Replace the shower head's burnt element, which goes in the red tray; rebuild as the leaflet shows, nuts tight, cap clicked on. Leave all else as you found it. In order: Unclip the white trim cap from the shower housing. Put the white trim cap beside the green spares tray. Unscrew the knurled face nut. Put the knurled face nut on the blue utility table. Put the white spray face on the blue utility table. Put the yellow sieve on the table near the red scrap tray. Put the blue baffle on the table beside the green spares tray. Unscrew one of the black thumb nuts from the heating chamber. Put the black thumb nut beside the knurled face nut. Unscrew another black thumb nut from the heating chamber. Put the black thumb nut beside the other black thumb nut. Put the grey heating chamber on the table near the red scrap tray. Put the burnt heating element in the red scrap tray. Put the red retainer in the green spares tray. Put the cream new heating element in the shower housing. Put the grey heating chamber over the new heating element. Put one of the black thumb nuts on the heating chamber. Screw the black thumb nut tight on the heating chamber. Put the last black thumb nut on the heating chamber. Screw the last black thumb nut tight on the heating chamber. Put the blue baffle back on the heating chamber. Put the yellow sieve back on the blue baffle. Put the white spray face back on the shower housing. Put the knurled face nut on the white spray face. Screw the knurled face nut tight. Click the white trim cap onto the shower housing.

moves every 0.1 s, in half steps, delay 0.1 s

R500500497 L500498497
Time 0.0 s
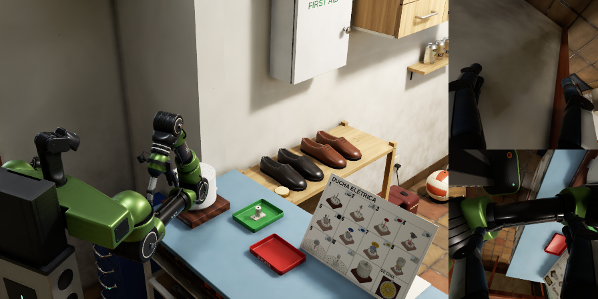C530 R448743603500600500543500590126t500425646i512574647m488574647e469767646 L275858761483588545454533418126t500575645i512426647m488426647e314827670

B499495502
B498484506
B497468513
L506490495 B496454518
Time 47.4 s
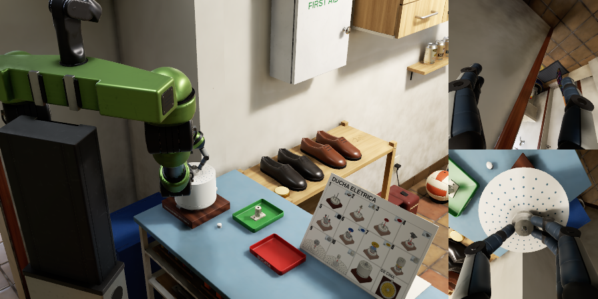C530 R469770690499600500400499492025t500478645i512520647m488519647e460733603 L289758729479588543463533413126t500575645i512426647m488426647e338727643

R501498497502352499500t500515495i500487495m500489496
R501498497502348499500
R502496499504354500500
R502496499504392500500
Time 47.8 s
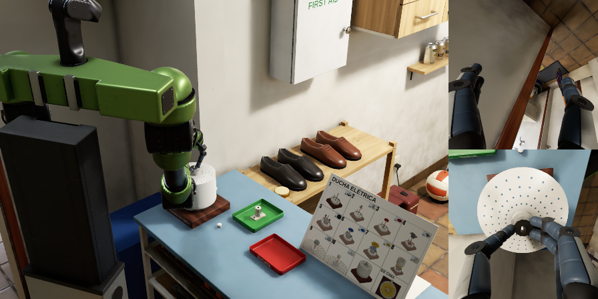C530 R468770690499600499433498426022t500479644i512519646m488517646e463739594 L289758729479588543463533413126t500575645i512426647m488426647e338727643

hold
hold
Rt500511496i500489496m500492497
Rt500509497i500490497m500493498
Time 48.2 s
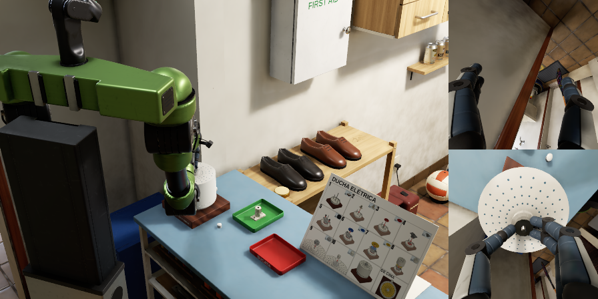C530 R468770690500600500473500404022t500480644i512519646m488517646e465741590 L289758729479588543463533413126t500575645i512426647m488426647e338727643

Rt500510497i500489497m500492498
Rt500509497i500491497m500493498
R503498498500510500500t500503499i500497499m500497499
R503498498500528500500t500499500i500501500m500501500
R502498496500566500500t500498500i500502500m500502500
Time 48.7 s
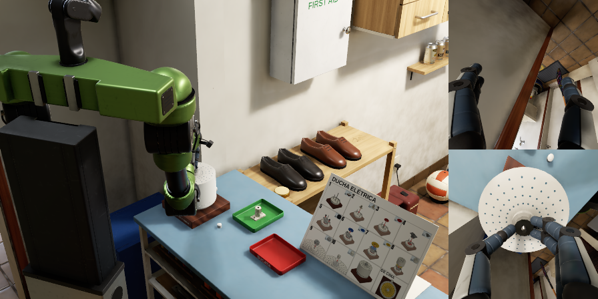C530 R468770690500600500473500404023t500479644i512520647m488518646e465741590 L289758729479588543463533413126t500575645i512426647m488426647e338727643

R504498495500604500500t500497500i500503500m500503500
R502500496500632500500t500497500i500503500
R501498497502646499500
R501498497501650497500t500499500
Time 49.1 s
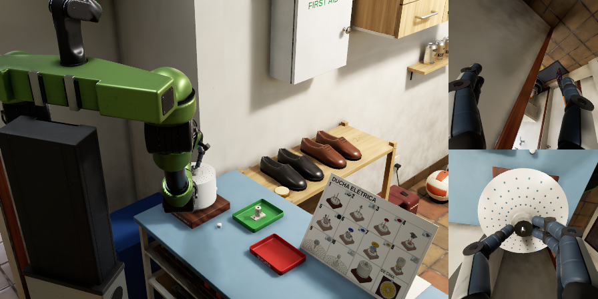C530 R469770689499600499434499425029t500476645i512523647m488522647e463739594 L289758729479588543463533413126t500575645i512426647m488426647e338727643

R503496498501646497500t500502501i500495500m500496500
R503496498499616498500t500503501
R503496498499576498500t500503501
R502496496499522498500t500504500i500497500m500501500
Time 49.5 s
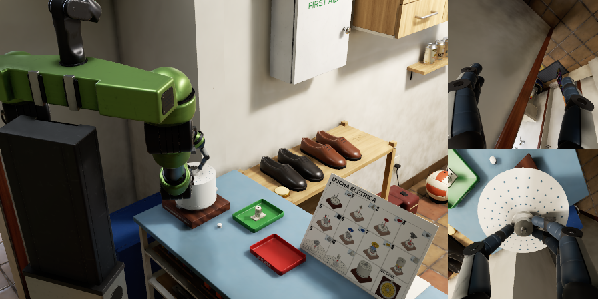C530 R469770690499600501400499492027t500477645i512521647m488520647e460733603 L289758729479588543463533413126t500575645i512426647m488426647e338727643

R502498496499474498500t500505498i500496498m500496498
R501498497500424500500t500510496i500491497m500491497
R501498497500388500500m500490497
R501498497500364500500i500491497
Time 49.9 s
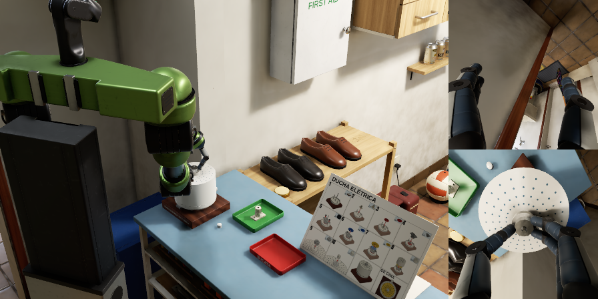C530 R469770690500600500400500492023t500479645i512519646m488519646e460733604 L289758729479588543463533413126t500575645i512426647m488426647e338727643

R501498497502352499500t500509497
R502498499502348499500t500511496i500491497m500491497
R502496499504358500500t500509497i500493498m500493498
Rt500503499i500498499m500498499
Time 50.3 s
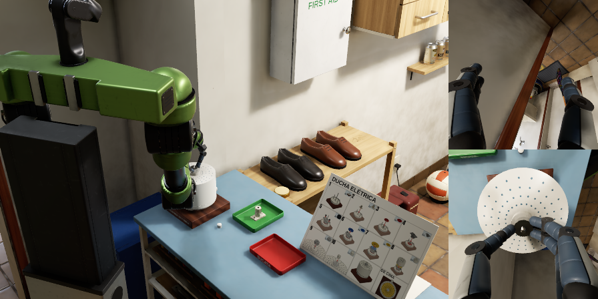C530 R468770690500600498433498426022t500479645i512518646m488518646e463739594 L289758729479588543463533413126t500575645i512426647m488426647e338727643

R503496498504466500500t500499500i500501500m500501500
R503498498503538501500t500497500i500502500m500502500
R503498498501594502500t500496500i500503500m500503500
R502498496501630502500t500496500i500504500m500503500
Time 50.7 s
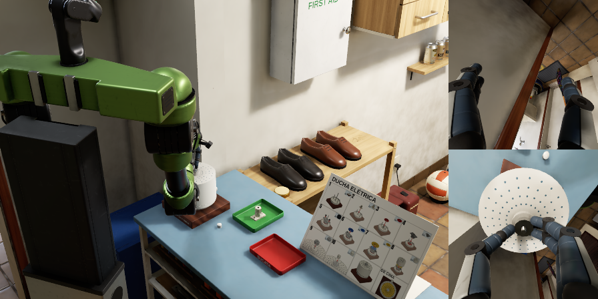C530 R468770690500600500461500408025t500478645i512520646m488520646e464741591 L289758729479588543463533413126t500575645i512426647m488426647e338727643

R502498499500646500500
R501498497501650497500t500499500i500503500m500503500
R502496499501646497500t500503501i500496500m500496500
R502496496501616497500
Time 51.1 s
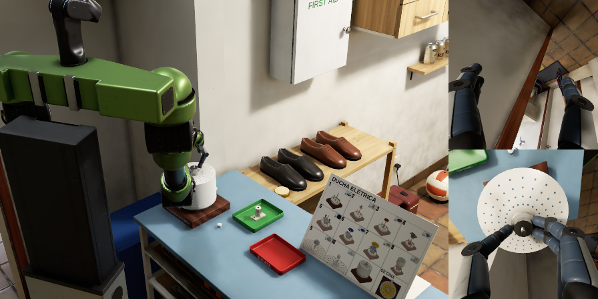C530 R468770689498600500410498457032t500474645i512524646m488523646e461736598 L289758729479588543463533413126t500575645i512426647m488426647e338727643

R502496496499576498500
R502496496499522498500t500505500i500497500
R502498496499474498500t500506498i500497499m500497499
R502498496500424500500t500511496i500492498m500492498
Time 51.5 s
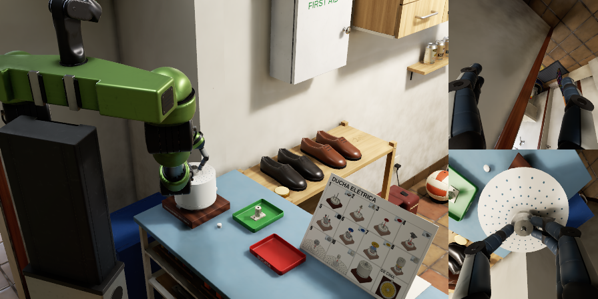C530 R469770690500600501400500506026t500477646i512520647m488520647e460731605 L289758729479588543463533413126t500575645i512426647m488426647e338727643

R501498497500388500500t500515494i500488496m500488496
R501498497500364500500
R501498497502352499500t500515495i500487496m500488496
R501496497502348499500
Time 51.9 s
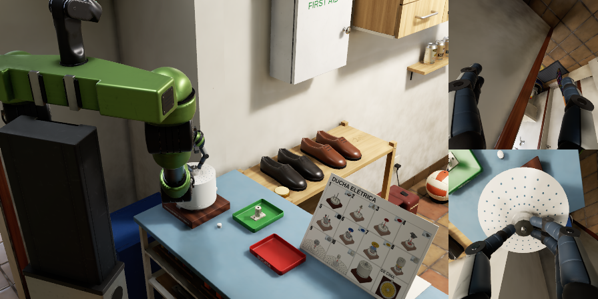C530 R469770690499600499409499459022t500479645i512519646m488518646e461736599 L289758729479588543463533413126t500575645i512426647m488426647e338727643

R501496497504356500500t500512496i500491497m500492497
R502496499504404500500t500504499i500497499m500497499
R503496498504466500500t500499500i500501500m500501500
R503498498503538501500t500498500i500502500m500502500
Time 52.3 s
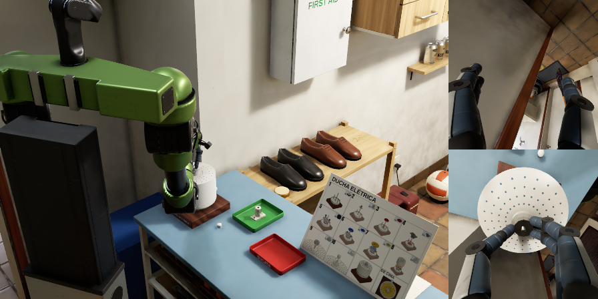C530 R468770690500600499461499408023t500479645i512519646m488518646e465740591 L289758729479588543463533413126t500575645i512426647m488426647e338727643

R502498496501594502500t500497500i500503500m500503500
R502498496500628500500t500497500i500504500m500504500
R502498499502644499500t500497500
R503498498501650497500t500499500i500503500m500504500
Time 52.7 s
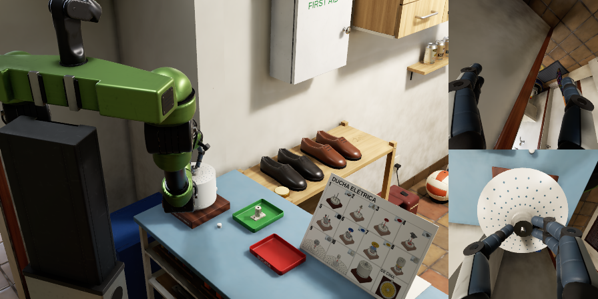C530 R468770689499600499434499425029t500475645i512522647m488521646e463739594 L289758729479588543463533413126t500575645i512426647m488426647e338727643

R503496498501646497500t500504500i500495500m500496500
R503496498501616497500i500495500
R502496496499576498500t500505500m500496500
R502496496499522498500t500501500i500499500m500501500
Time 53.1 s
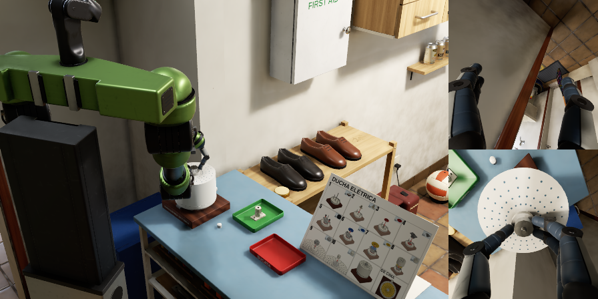C530 R469770690499600501400499492027t500477645i512521647m488521646e460733603 L289758729479588543463533413126t500575645i512426647m488426647e338727643

R502496496499474498500t500505498i500496498m500496498
R502498499500424500500t500511496i500491497m500491497
R502498499500388500500t500512495i500490496m500490497
R501498497500364500500t500509497i500492498m500492498
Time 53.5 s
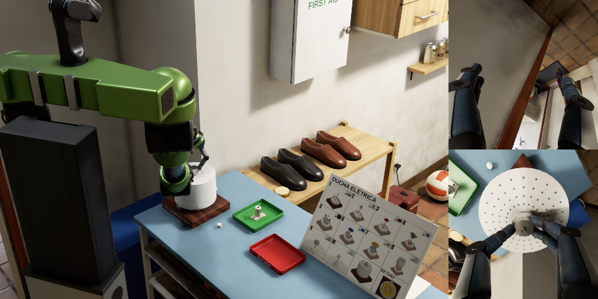C530 R469770690500600500400500492023t500479645i512519646m488520646e460733603 L289758729479588543463533413126t500575645i512426647m488426647e338727643

R501498497502354499500i500493498m500494498
R501498497502350499500m500493498
R502496499504356500500t500511496i500492497m500492497
R502496499504394500500t500513496i500491497m500491497
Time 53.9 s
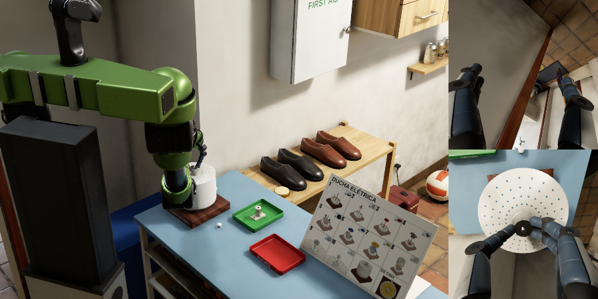C530 R468770690500600498433499426022t500480644i512519646m488519646e463739594 L289758729479588543463533413126t500575645i512426647m488426647e338727643

R502496499506438501500t500513495i500490497m500490497
hold
Rt500510496i500491497m500492497
Rt500508498i500493498m500493498
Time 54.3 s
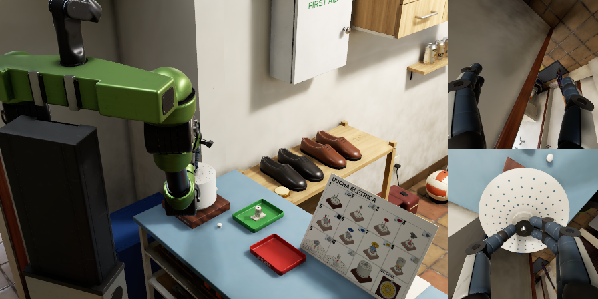C530 R468770690500600500473500404022t500480644i512519646m488519646e465741590 L289758729479588543463533413126t500575645i512426647m488426647e338727643

hold
Rt500506498i500495498m500495498
R501498497500510500500t500502499i500498499m500498499
R501498497500528500500t500499500i500501500m500501500
R502498496500566500500t500498500i500502500m500502500
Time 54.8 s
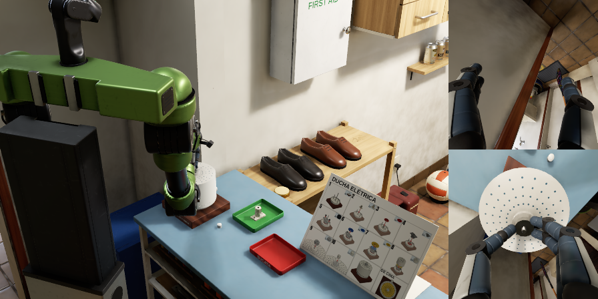C530 R468770690500600500473500404023t500480645i512520646m488520646e465741590 L289758729479588543463533413126t500575645i512426647m488426647e338727643

R502498496500604500500t500497500i500503500m500503500
R502498496500632500500t500497500i500503500
R501498497499646498500m500502500
R501498497499650498500
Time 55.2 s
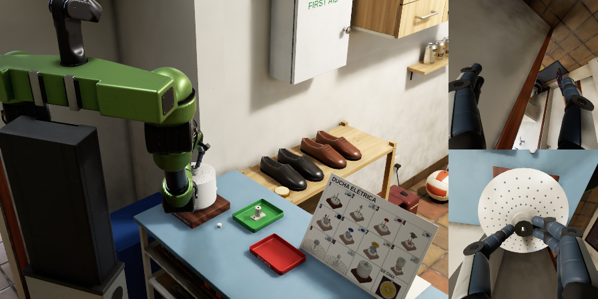C530 R469770690499600500434499425029t500476645i512522646m488523646e463739594 L289758729479588543463533413126t500575645i512426647m488426647e338727643

R502496496499646498500t500502501i500496501m500497501
R503496498501616497500t500503501
R505496497501576497500i500495500m500496500
R502498496499522498500t500501499i500499499m500499499
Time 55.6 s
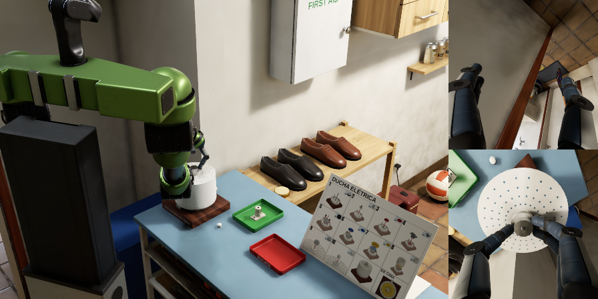C530 R469770690499600500400499492028t500477645i512521647m488522647e460733603 L289758729479588543463533413126t500575645i512426647m488426647e338727643

R501498497500474500500t500506498i500495498m500496499
R501498497500424500500t500511495i500491496m500492497
R501498497500388500500t500513495i500489496m500490497
R501498497500364500500t500511497i500491498m500492498
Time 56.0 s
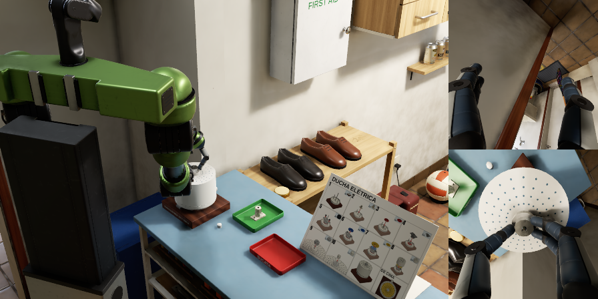C530 R469770690499600500400499492024t500478645i512519646m488520646e460733603 L289758729479588543463533413126t500575645i512426647m488426647e338727643

R501496497502352499500t500512496i500490497
R501496497502348499500t500514496i500489497m500491497
R501496497504356500500t500511496i500492497m500493497
R502496499504406500500t500504499i500497499m500498499
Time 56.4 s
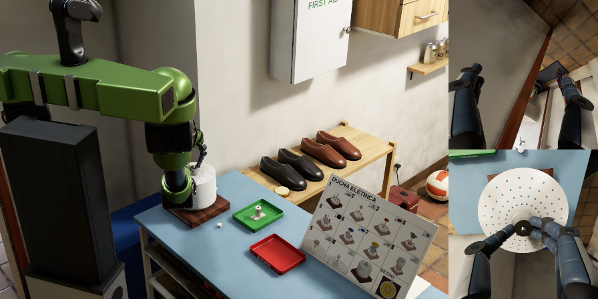C530 R468770690499600498433498426023t500479645i512518646m488519646e463739594 L289758729479588543463533413126t500575645i512426647m488426647e338727643

R502496499504466500500t500499500i500501500m500501500
R502498496503540501500t500498500i500502500m500502500
R502498496501594502500t500496500i500503500m500503500
R502498496500628500500i500503500m500503500
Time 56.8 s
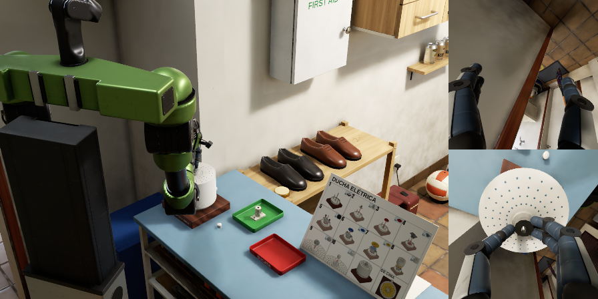C530 R468770690500600500460500408026t500477645i512520646m488520646e464741591 L289758729479588543463533413126t500575645i512426647m488426647e338727643

R502498499500644500500
R502498499501650497500i500503500m500503500
R503496498501646497500t500503500i500496500m500497500
R503496498501618497500
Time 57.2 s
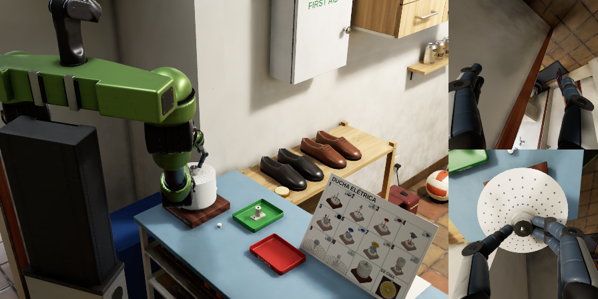C530 R468770689498600500410498457032t500474645i512523646m488523646e461736598 L289758729479588543463533413126t500575645i512426647m488426647e338727643

R502496496501576497500
R502496496499522498500t500503500i500500501m500496500
R503498498499474498500t500503501i500501500
R502498499500424500500t500501501i500499500m500501501
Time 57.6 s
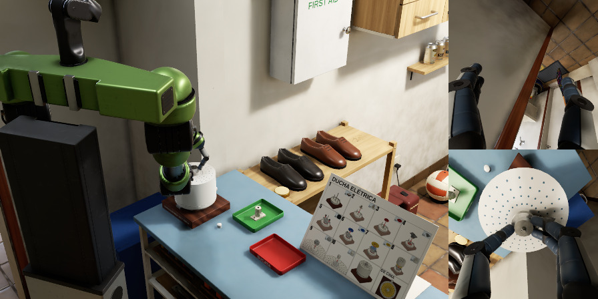C530 R469770689500600501400500506026t500477645i512521647m488520646e460731605 L289758729479588543463533413126t500575645i512426647m488426647e338727643

R502500499500388500500t500504499i500493498m500497499
R501498497500364500500t500510496i500488496m500492497
R501498497502352499500t500515493i500487495m500488495
R501498497502348499500t500514494i500489496
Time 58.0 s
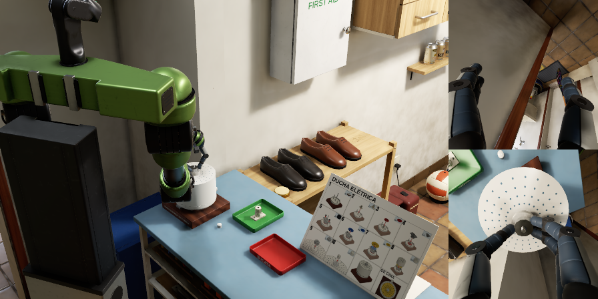C530 R468770690499600499409499458024t500479645i512519647m488519646e461736599 L289758729479588543463533413126t500575645i512426647m488426647e338727643

R502496499504358500500t500512496i500491497m500491497
Rt500504500i500497500m500497500
R503496498504466500500t500499501i500501501m500501501
R503496498503540501500t500497500i500502500m500503500
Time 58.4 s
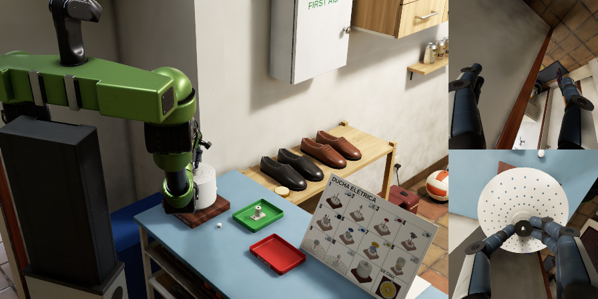C530 R468770690500600499462499408023t500479645i512519646m488519646e465741591 L289758729479588543463533413126t500575645i512426647m488426647e338727643

R503498498501594502500t500496500i500503500m500503500
R502498496501630502500t500496500i500504500m500504500
R502498499500644500500i500504500m500503500
R502498496501650497500t500499500i500504500
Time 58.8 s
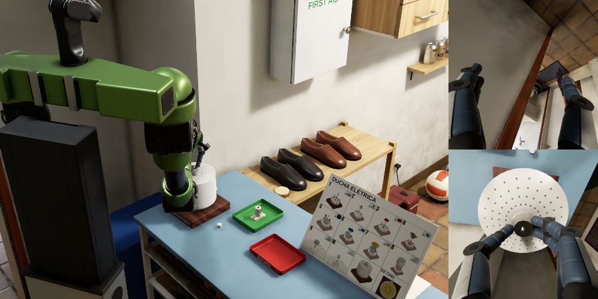C530 R469770690499600500434499425030t500475645i512522647m488522646e463739594 L289758729479588543463533413126t500575645i512426647m488426647e338727643

R503496498501646497500t500504500i500495500m500496500
R502496496501618497500i500495500
R502496496499578498500t500505500
R502496496499522498500t500500501i500499500m500499500
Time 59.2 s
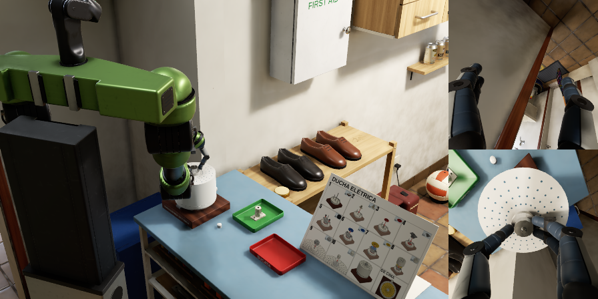C530 R469770690499600501400499492028t500477645i512521647m488522646e460733603 L289758729479588543463533413126t500575645i512426647m488426647e338727643

R503496498499474498500t500505498i500495498m500497499
R501498497500424500500t500512495i500490496m500492497
R501498497500388500500t500513495i500489496m500491497
R501498497500362500500i500488496m500491497
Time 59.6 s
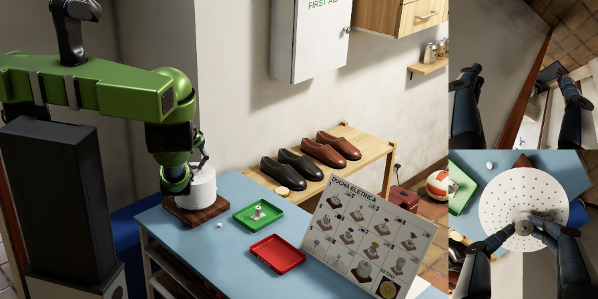C530 R469770690500600500400500492023t500479645i512520647m488519646e460733604 L289758729479588543463533413126t500575645i512426647m488426647e338727643

R501496497502352499500t500513495i500487496
R501496497502348499500
R501496497504354500500i500488496
R502496499504392500500
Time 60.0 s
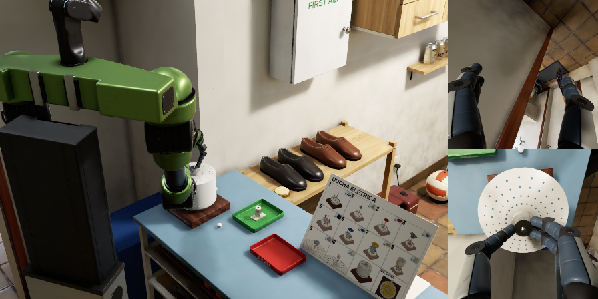C530 R468770690499600498433498426022t500480644i512519646m488518646e463739594 L289758729479588543463533413126t500575645i512426647m488426647e338727643

hold
hold
R503496498503490501500
hold
